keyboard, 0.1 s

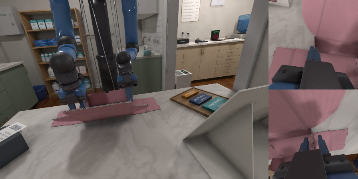R -261 306 489, -2 99 14, -99 0 -16, 32. L -43 303 554, 10 77 -63, -99 0 -17, 2. Base. Camera 378, -3 41 91, 100 8 0

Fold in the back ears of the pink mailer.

L> x2
